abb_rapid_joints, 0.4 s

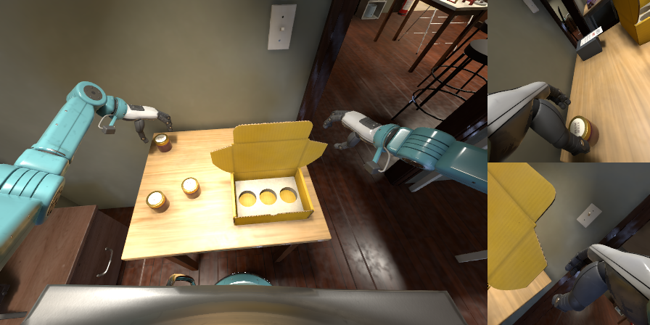R joints 51 71 -65 113 28 -21 46, 536 -267 955, 41 20 -89, 80 39 46, 53, tips 15 13 124, 21 81 125, 4 81 126. L joints 55 33 -26 53 73 -71 -57, 611 322 878, 3 -4 -100, -64 77 -5, 78, tips 15 0 125, 21 -93 126, 4 -93 125. Torso joints 325. Base. Camera 135 1 1370, 58 1 -81, 1 -100 0
T_ROB_R: MoveAbsJ [51.0,70.6,-64.6,112.9,28.1,-20.8,46.5], vmax, fine, tool0;
T_ROB_R: g_MoveTo 53.5;
T_ROB_R: Set_thumb [15.0,12.8,124.0];
T_ROB_R: Set_index [21.0,81.4,125.0];
T_ROB_R: Set_middle [4.2,81.1,125.7];
T_ROB_L: MoveAbsJ [54.8,32.6,-26.1,52.7,73.3,-70.5,-56.8], vmax, fine, tool0;
T_ROB_L: g_MoveTo 77.9;
T_ROB_L: Set_thumb [14.9,-0.2,124.7];
T_ROB_L: Set_index [21.2,-93.0,125.5];
T_ROB_L: Set_middle [4.3,-93.3,125.3];
Set_torso [324.8];
Set_base [0.0,0.0,0.0];

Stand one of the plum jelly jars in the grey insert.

T_ROB_R: MoveAbsJ [51.0,70.6,-64.6,112.9,28.2,-20.7,46.5], vmax, fine, tool0;
T_ROB_R: g_MoveTo 53.8;
T_ROB_R: Set_thumb [15.1,12.5,124.0];
T_ROB_R: Set_index [21.0,81.6,125.1];
T_ROB_R: Set_middle [4.2,80.3,124.9];
T_ROB_L: MoveAbsJ [56.3,31.3,-26.6,48.6,71.3,-67.6,-57.3], vmax, fine, tool0;
T_ROB_L: g_MoveTo 78.4;
T_ROB_L: Set_thumb [15.0,0.1,124.7];
T_ROB_L: Set_index [21.2,-93.2,125.5];
T_ROB_L: Set_middle [4.3,-93.5,125.3];
